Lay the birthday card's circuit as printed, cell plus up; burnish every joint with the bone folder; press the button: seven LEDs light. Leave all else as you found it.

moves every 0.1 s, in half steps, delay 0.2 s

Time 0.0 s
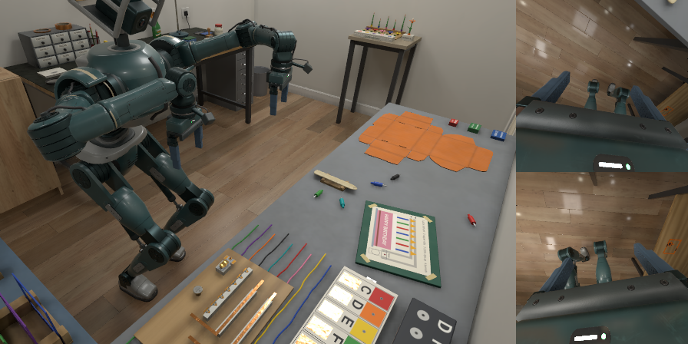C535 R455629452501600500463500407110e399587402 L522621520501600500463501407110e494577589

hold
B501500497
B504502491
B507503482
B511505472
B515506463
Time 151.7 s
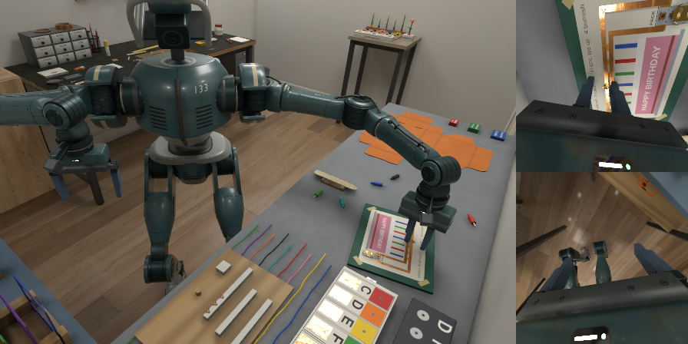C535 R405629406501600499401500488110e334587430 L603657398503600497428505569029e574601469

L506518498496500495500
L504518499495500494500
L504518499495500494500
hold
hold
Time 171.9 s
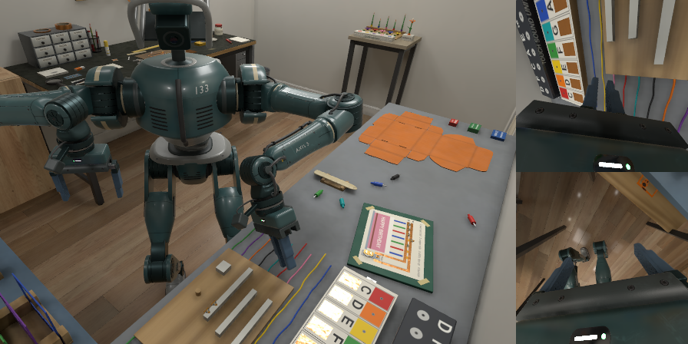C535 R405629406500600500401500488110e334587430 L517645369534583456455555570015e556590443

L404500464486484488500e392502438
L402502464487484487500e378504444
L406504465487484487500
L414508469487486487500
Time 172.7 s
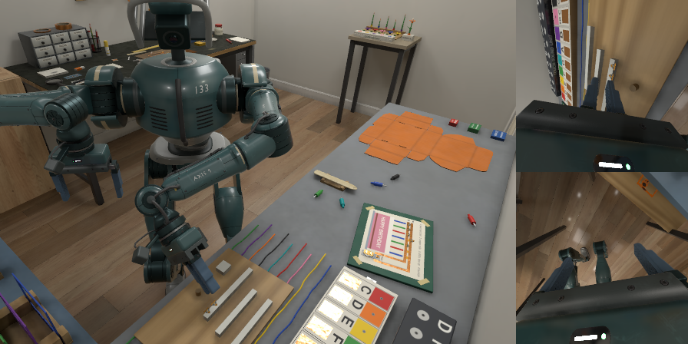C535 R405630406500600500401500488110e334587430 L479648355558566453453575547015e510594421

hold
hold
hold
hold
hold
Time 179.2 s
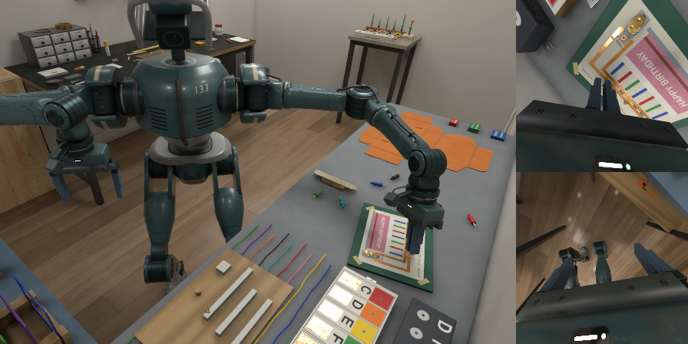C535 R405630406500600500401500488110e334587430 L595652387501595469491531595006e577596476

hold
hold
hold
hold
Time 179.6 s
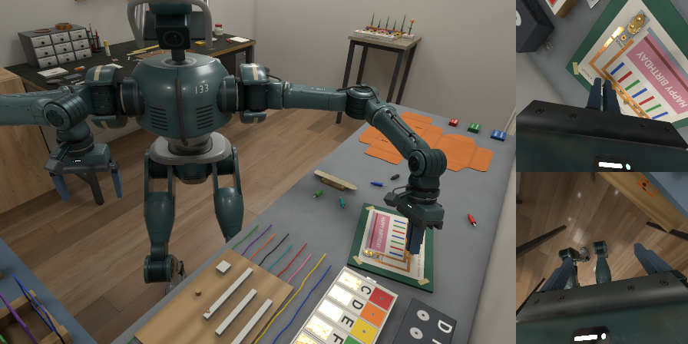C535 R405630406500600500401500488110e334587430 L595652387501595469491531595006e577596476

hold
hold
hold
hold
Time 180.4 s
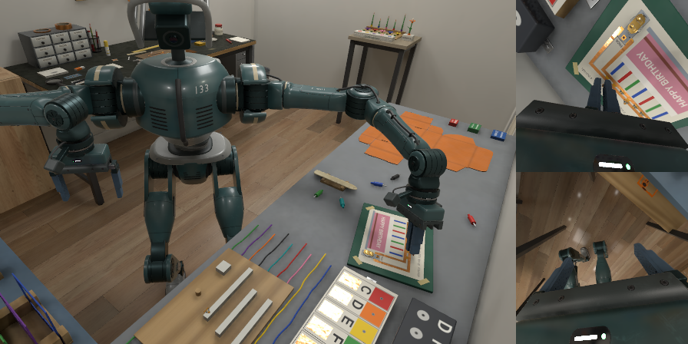C535 R405629406500600500401500488110e334587430 L595652387501595469491531595006e577596476

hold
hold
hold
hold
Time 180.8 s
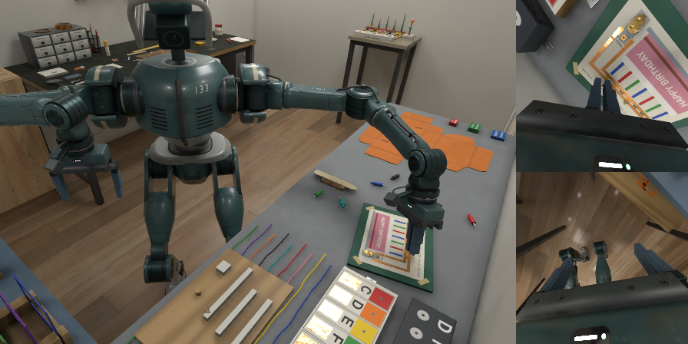C535 R405630406500600500401500488110e334587430 L595652387501595469491531595006e577596476

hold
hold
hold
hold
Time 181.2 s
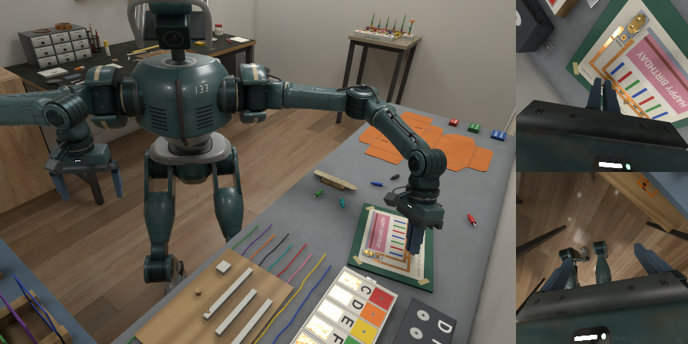C535 R405629406500600500401500488110e334587430 L595652387501595469491531595006e577596476

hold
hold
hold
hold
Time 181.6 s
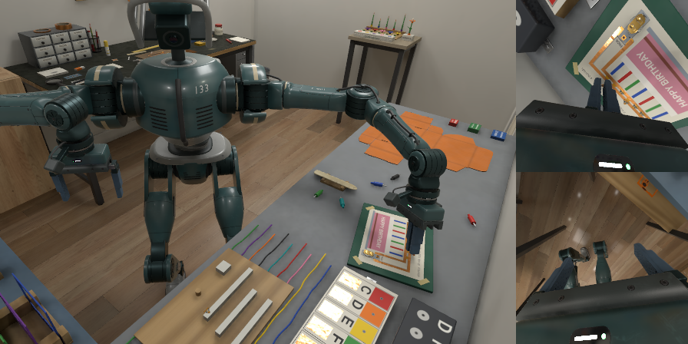C535 R405630406500600500401500488110e334587430 L595652387501595469491531595006e577596476

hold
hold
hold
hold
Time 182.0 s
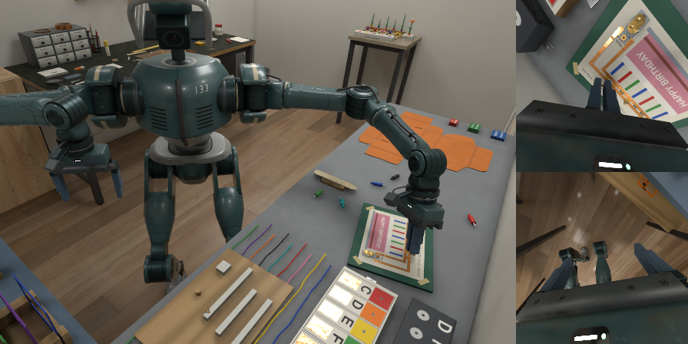C535 R405629406500600500401500488110e334587430 L595652387501595469491531595006e577596476

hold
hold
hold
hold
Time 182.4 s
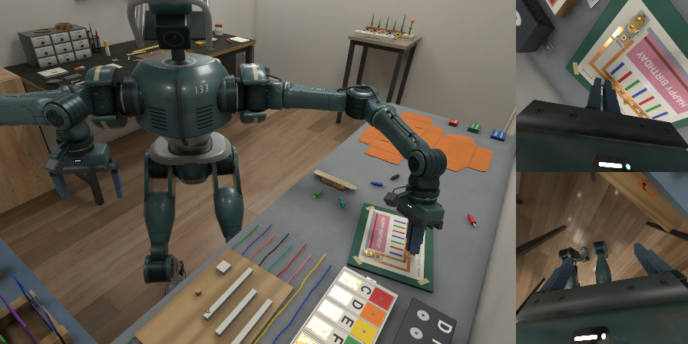C535 R405630406500600500401500488110e334587430 L595652387501595469491531595006e577596476

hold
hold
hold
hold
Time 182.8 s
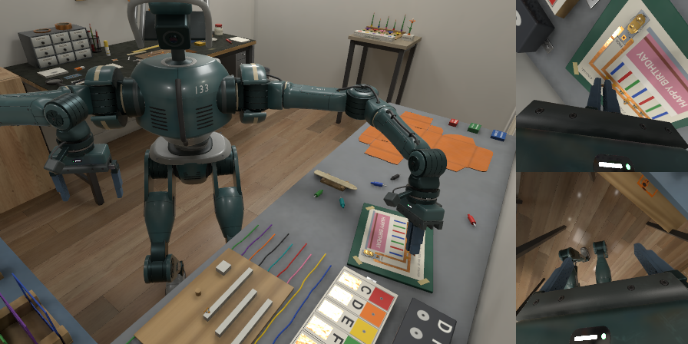C535 R405629406500600500401500488110e334587430 L595652387501595469491531595006e577596476

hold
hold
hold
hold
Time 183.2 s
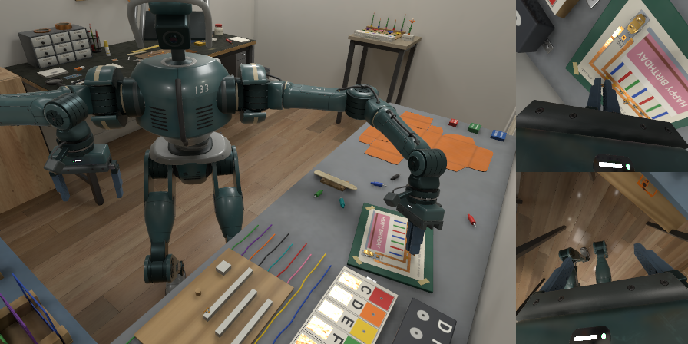C535 R405629406500600500401500488110e334587430 L595652387501595469491531595006e577596476

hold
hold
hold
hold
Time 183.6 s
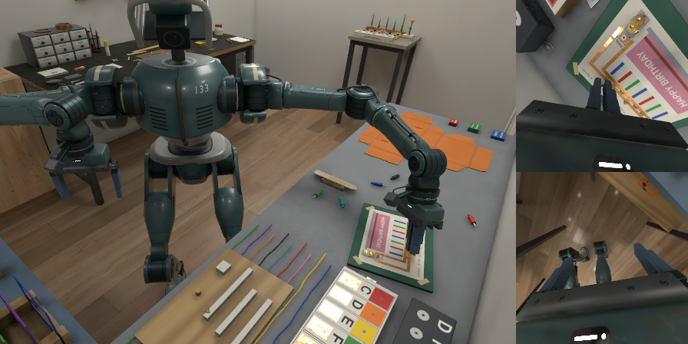C535 R405630406500600500401500488110e334587430 L595652387501595469491531595006e577596476

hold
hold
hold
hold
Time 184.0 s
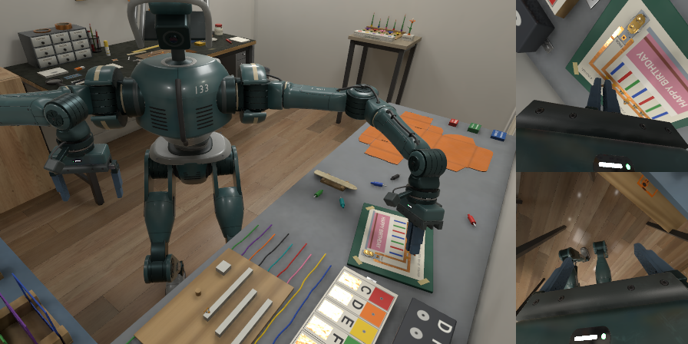C535 R405629406500600500401500488110e334587430 L595652387501595469491531595006e577596476

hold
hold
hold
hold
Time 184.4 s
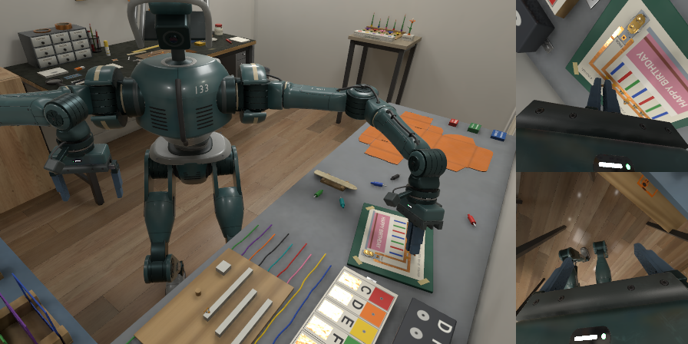C535 R405630406500600500401500488110e334587430 L595652387501595469491531595006e577596476

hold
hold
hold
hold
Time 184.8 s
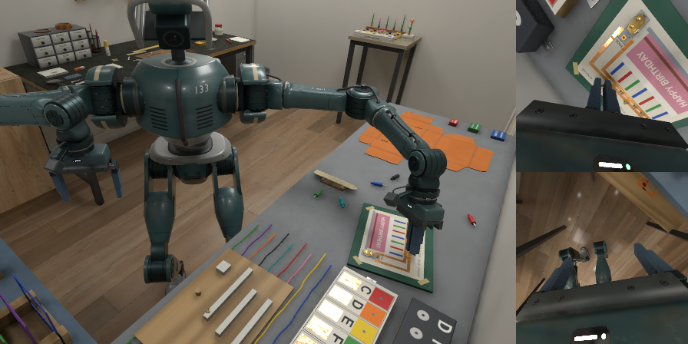C535 R405629406500600500401500488110e334587430 L595652387501595469491531595006e577596476

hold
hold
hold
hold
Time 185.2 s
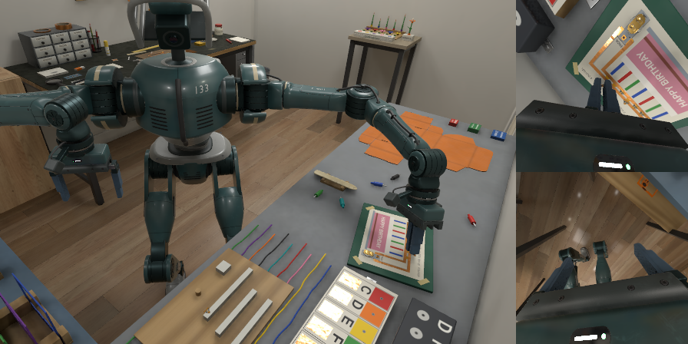C535 R405630406500600500401500488110e334587430 L595652387501595469491531595006e577596476

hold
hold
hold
L492504496502500499500
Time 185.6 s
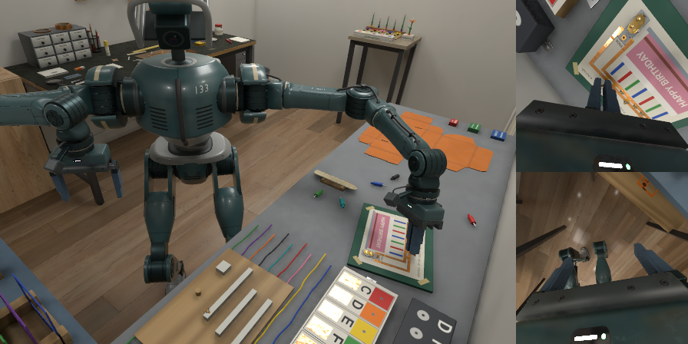C535 R405629406500600500401500488110e334587430 L595652387501595469491531595006e577596476

L483508495503500500500
L485512497506500501500
L494512499508500501500
L501510502511500501500
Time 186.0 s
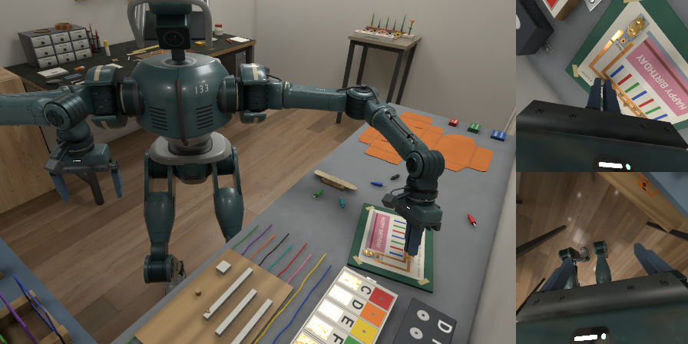C535 R405630406500600500401500488110e334587430 L593653386501595470491530595006e576596475

L507508505513500500500
L509510508514500502500
L508510509515500503500
L503510510517500502500
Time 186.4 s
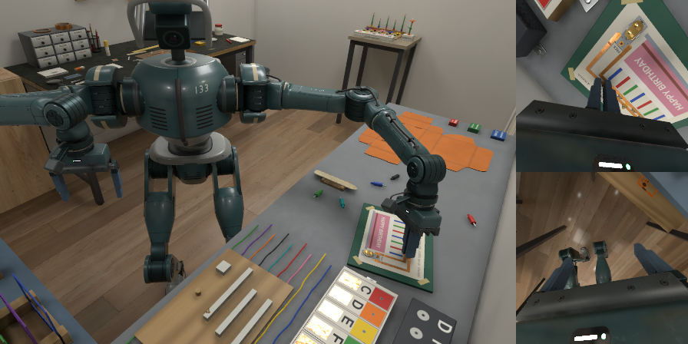C535 R405629406500600500401500488110e334587430 L593654386501597477491523597006e575596471

L503502513514500502500
L500500516513500500500
L500500516511500501500
L497500512510500500500
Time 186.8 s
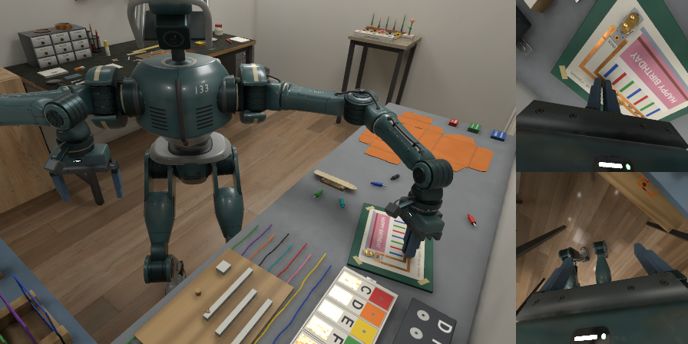C535 R405630406500600500401500488110e334587430 L594656389499599488491512599006e573596467

L498500510508500501500
L497500505506500501500
hold
hold
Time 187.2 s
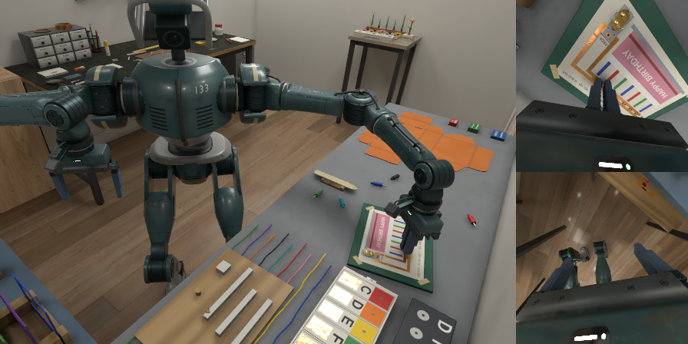C535 R405629406500600500401500488110e334587430 L594656392499600495491504599006e573595465

hold
hold
hold
hold
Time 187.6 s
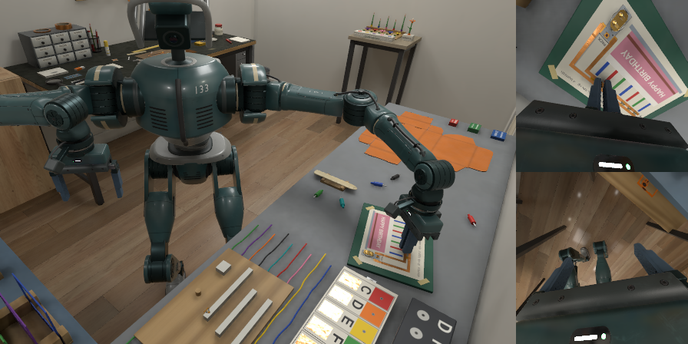C535 R405629406500600500401500488110e334587430 L594656392499600497491503599006e572595465

L502496499494500499500
L503490495490500500500
L504488489483500498500
L503490485478500498500
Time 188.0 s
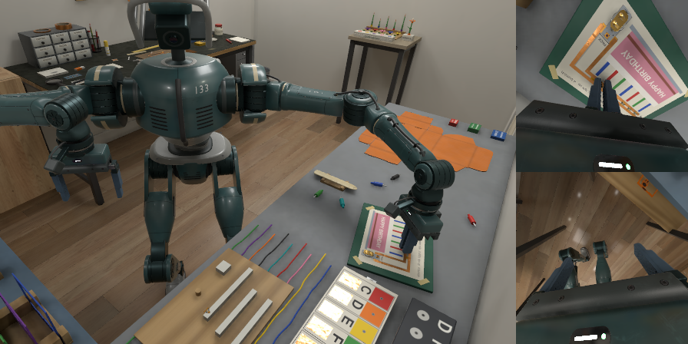C535 R405630406500600500401500488110e334587430 L594655392499600495491505599006e573595466

L503494485476500499500
L505496483476500499500e511500530
L504500486480500498500e509500521
L502498490488500497500e504498515
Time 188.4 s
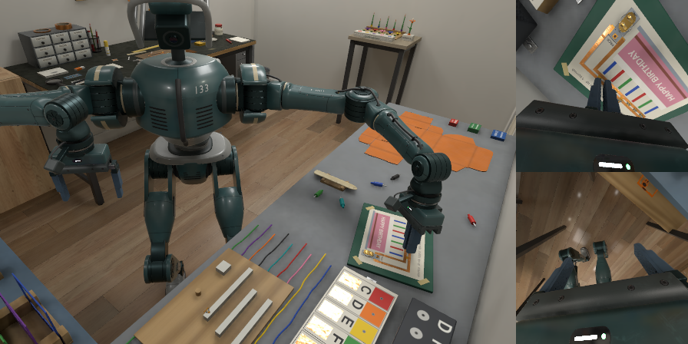C535 R405629406500600500401500488110e334587430 L594653389500598481491519598006e575596472

L500500497494500499500
hold
hold
hold
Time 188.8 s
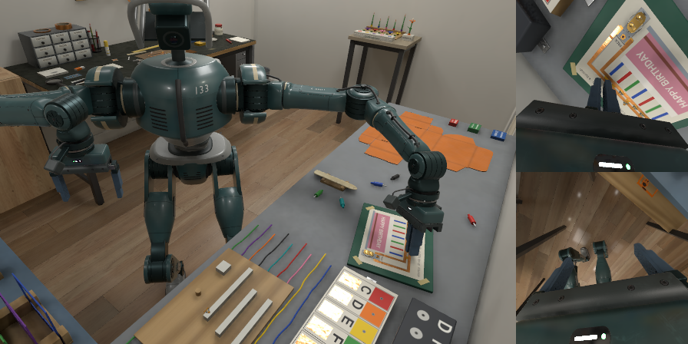C535 R405630406500600500401500488110e334587430 L595653387501596471491529595006e576595475

hold
hold
hold
hold
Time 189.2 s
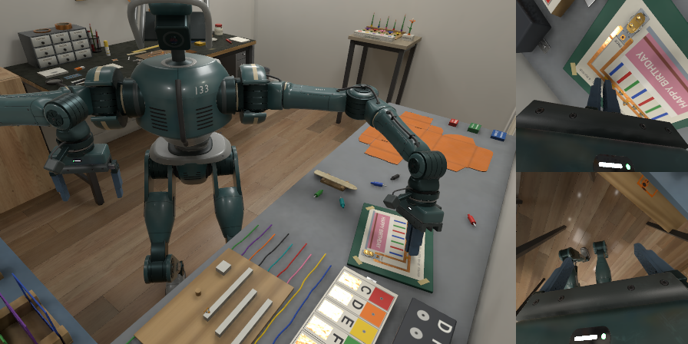C535 R405629406500600500401500488110e334587430 L595653387501596471491529595006e576595475

hold
hold
L500506503504500499500
L498512507508500501500
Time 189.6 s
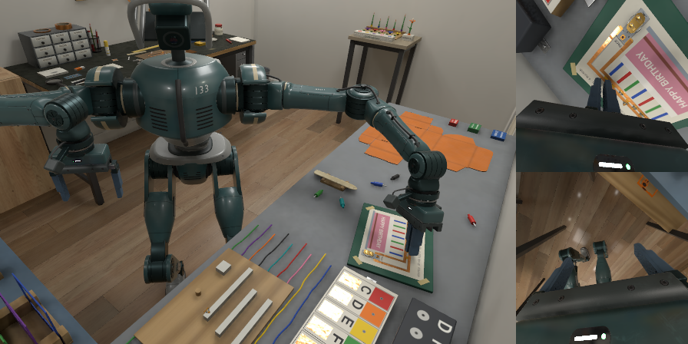C535 R405629406500600500401500488110e334587430 L595653387501596471491529595006e576595475

L498514510517500502500
L497510512522500502500
L497504515525500503500
L497502515522500502500
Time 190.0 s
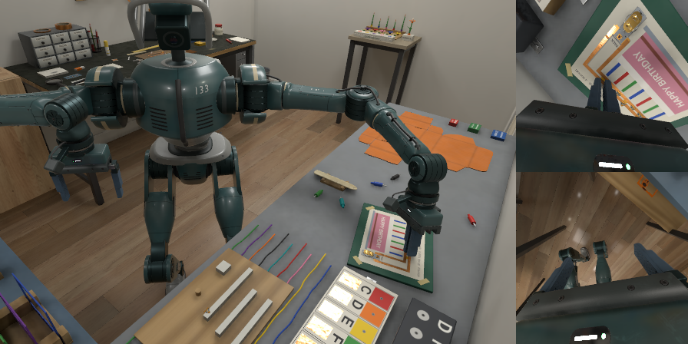C535 R405629406500600500401500488110e334587430 L595655388500597477491523597006e576595473

L497500512518500501500
L498500510514500502500
hold
hold
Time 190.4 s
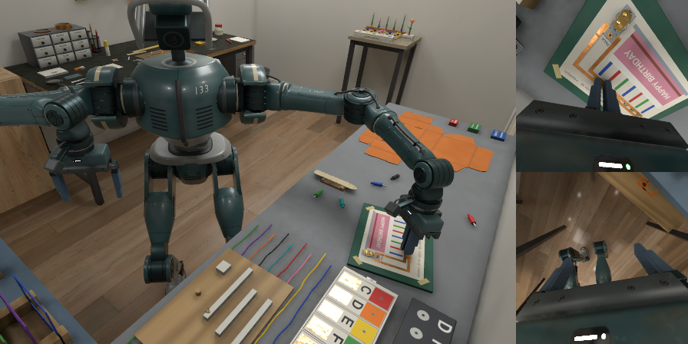C535 R405630406500600500401500488110e334587430 L594656391499600493491507599006e573595466

hold
hold
hold
hold
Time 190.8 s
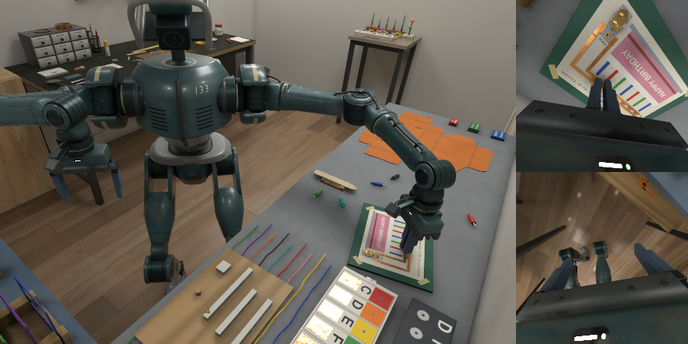C535 R405629406500600500401500488110e334587430 L594656392498600496491504600006e572595465

hold
L500504503504500499500
L501506507508500501500
L499506506
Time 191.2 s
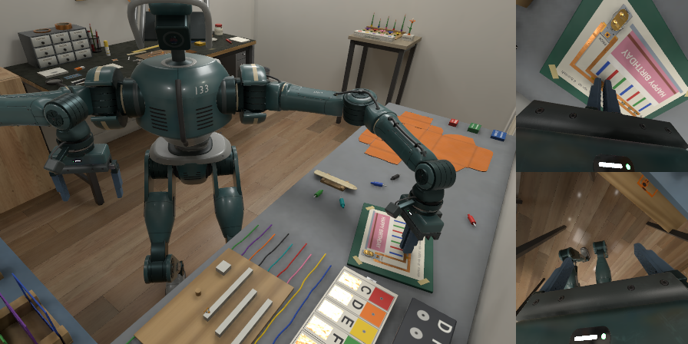C535 R405629406500600500401500488110e334587430 L594656392498600496491504599006e572595465

L499506506
hold
L500504503
hold
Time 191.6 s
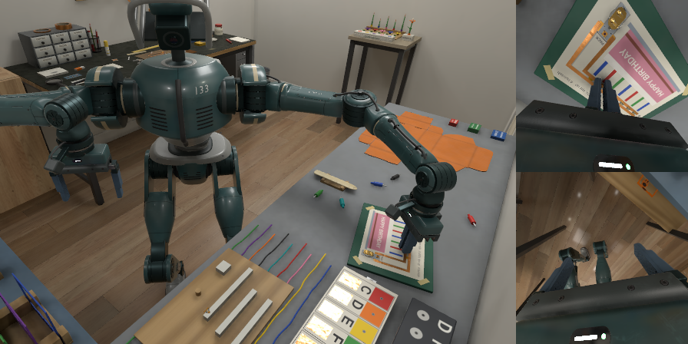C535 R405630406500600500401500488110e334587430 L594657393498600500491500600006e572595464

L500502500
L500502500
L500504500
L500504500
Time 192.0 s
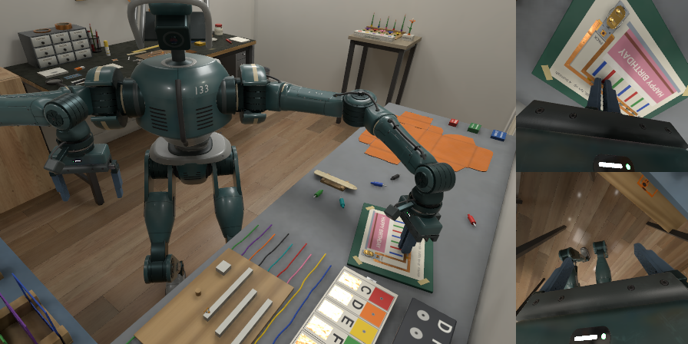C535 R405629406500600500401500488110e334587430 L594657393498600500491500600006e572595464

L501506502
hold
hold
L500492500500500500509
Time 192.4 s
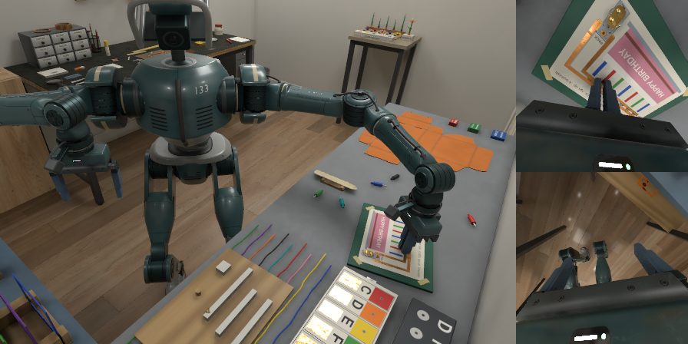C535 R405629406500600500401500488110e334587430 L594657393498600500491500600006e572595464

L497474500497496500500
L479452493490492498500
L460440486483486495500
L433454474481484495500e510478528
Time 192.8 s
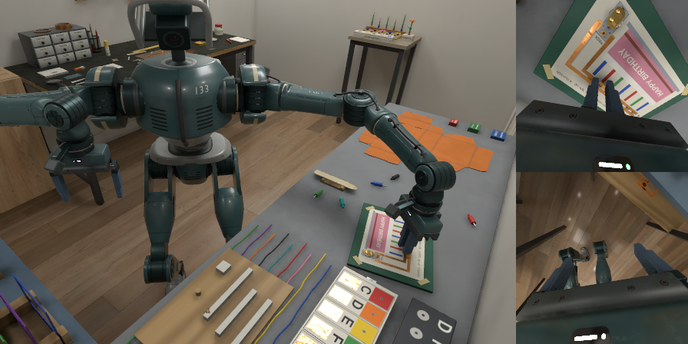C535 R405630406500600500401500488110e334587430 L594655393498600499490501599015e572595465

L413474468479482493500
L400490465481482492500
L399496463482484494500
L398500462483484495500
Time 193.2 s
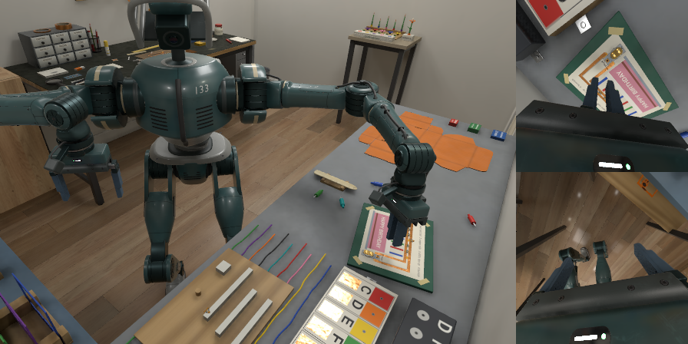C535 R405629406500600500401500488110e334587430 L581646388503599486479515597015e574591471

L398502462482484494500
L400502465484484493500e480486459
L400500465484484493500e474482452
L399500463483484491500e467486442
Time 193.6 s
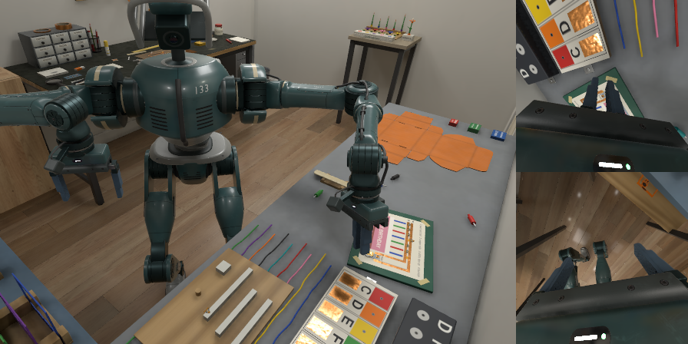C535 R405630406500600500401500488110e334587430 L559645381511596473469529591015e573590467

L399502463484484490500e459488436
L400502465485484491500e449486430
L402500464485484491500
L399500463484484490500
